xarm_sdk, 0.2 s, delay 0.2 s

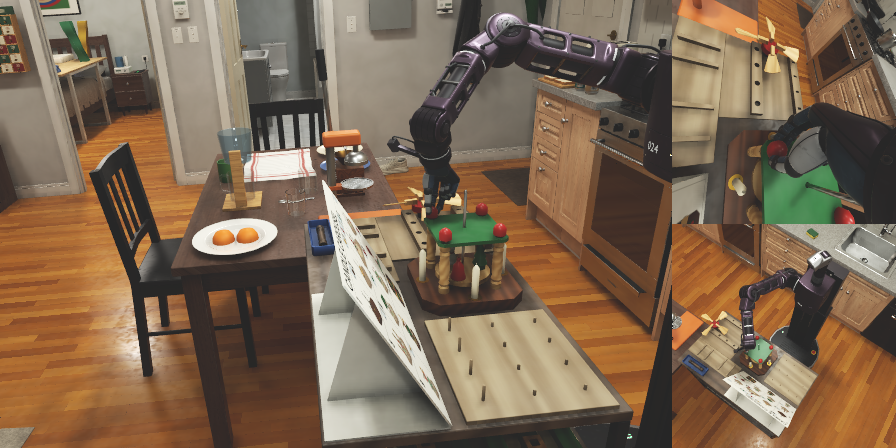R 522 -143 167, 16 20 -97, -59 -76 -26, 18, tips 12 23 104, 20 52 105, 5 54 105, -8 36 47, -18 35 43. Base. Camera 792 913 617, -5 -91 -40, -100 8 -5
arm.set_servo_cartesian([522.1, -142.7, 166.6, -165.1, -0.5, -37.9])
arm.set_gripper_position(192)
arm.move_thumb(12.5, 22.6, 104.1)
arm.move_index(20.5, 52.4, 105.3)
arm.move_middle(5.4, 54.4, 105.0)
arm.move_ring(-8.2, 35.6, 47.3)
arm.move_little(-18.2, 34.6, 43.0)
base.move(0.0, 0.0, 0.0)

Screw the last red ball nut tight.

arm.set_servo_cartesian([523.1, -142.7, 165.9, -165.1, -0.3, -20.8])
arm.set_gripper_position(236)
arm.move_thumb(12.7, 19.3, 104.3)
arm.move_index(20.5, 55.9, 105.4)
arm.move_middle(5.5, 57.5, 105.1)
arm.move_ring(-8.3, 35.7, 47.1)
arm.move_little(-17.9, 34.6, 43.0)
base.move(0.0, 0.1, 0.0)
